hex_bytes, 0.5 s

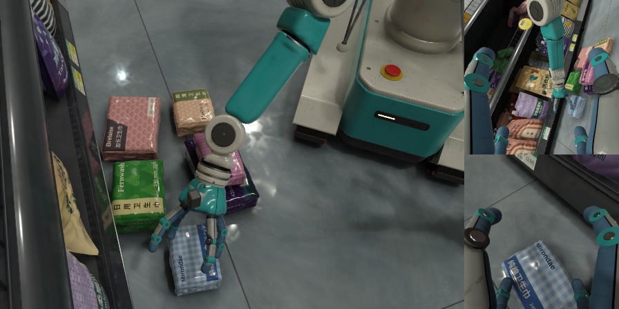R -23 713 318, -27 65 -71, -50 54 68, 118, tips 0 -65 123, 67 0 123, 0 67 123, -64 0 123. L 429 418 407, -94 7 34, 34 28 89, 126, tips 0 73 123, 73 0 123, 0 -73 123, -73 0 123. Camera 835, 6 80 60, 100 -8 0

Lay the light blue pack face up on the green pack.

70D89E86E7D280982F21B8008378077B88008048007B2805848800808800800800800800800000800800800800800800800800800800800800
